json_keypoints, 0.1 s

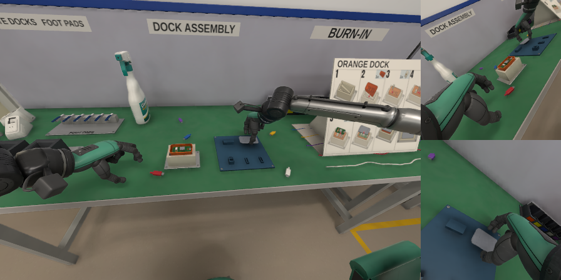R 540 -291 42, 0 1 -100, 97 -23 0, 52, tips 15 13 124, 24 80 126, 6 80 125, -10 40 66, -21 39 60. L 450 137 59, 15 -31 -94, -77 56 -31, 52, tips 15 -13 124, 24 -80 125, 6 -81 125, -10 -40 66, -21 -39 59. Base. Head -14 33. Camera 144 -21 392, 74 -20 -64, -23 -97 3
{"right": {"points": [540.4, -291.7, 162.3, 505.2, -282.7, 42.3, 575.7, -299.3, 42.3], "thumb": [15.0, 12.8, 124.5], "index": [23.5, 80.2, 125.5], "middle": [6.4, 80.3, 125.4], "ring": [-9.7, 40.5, 66.2], "little": [-21.4, 39.4, 59.7]}, "left": {"points": [431.7, 174.1, 171.9, 422.1, 157.6, 48.1, 477.9, 117.2, 70.3], "thumb": [15.1, -12.9, 124.4], "index": [23.7, -80.0, 125.4], "middle": [6.2, -80.5, 125.1], "ring": [-9.6, -40.3, 65.8], "little": [-21.0, -39.2, 59.4]}, "base": [0.0, 0.0, 0.000], "head": [-0.237, 0.569]}

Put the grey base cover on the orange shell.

{"right": {"points": [540.5, -291.7, 150.9, 505.4, -282.5, 30.9, 575.9, -299.5, 30.9], "thumb": [14.9, 12.5, 124.5], "index": [23.6, 80.0, 125.5], "middle": [6.3, 80.8, 125.4], "ring": [-9.8, 40.4, 65.5], "little": [-21.2, 39.5, 59.7]}, "left": {"points": [431.7, 174.0, 171.9, 422.2, 157.5, 48.0, 477.9, 117.2, 70.2], "thumb": [15.0, -13.1, 124.4], "index": [23.6, -79.6, 125.4], "middle": [6.1, -81.2, 124.9], "ring": [-9.6, -39.5, 65.8], "little": [-20.8, -39.3, 59.8]}, "base": [0.0, 0.2, 0.000], "head": [-0.236, 0.569]}
